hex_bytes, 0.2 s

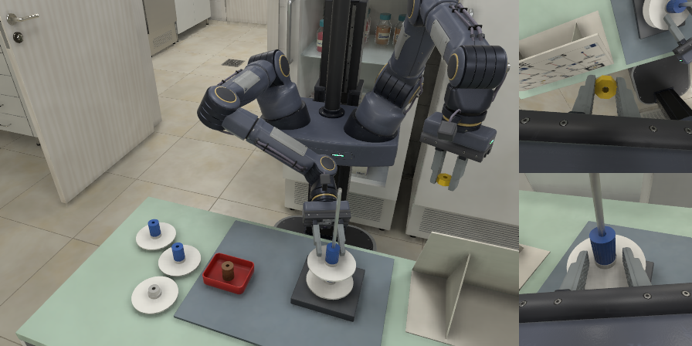R 154 701 702, 2 38 -93, -100 0 -2, 43. L 348 468 653, 0 100 0, -72 0 69, 25. Base. Camera 824, -1 56 83, 100 2 0

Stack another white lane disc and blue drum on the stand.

7DF8586CD7E87FC80B9C2800800800800800800FFF800800800
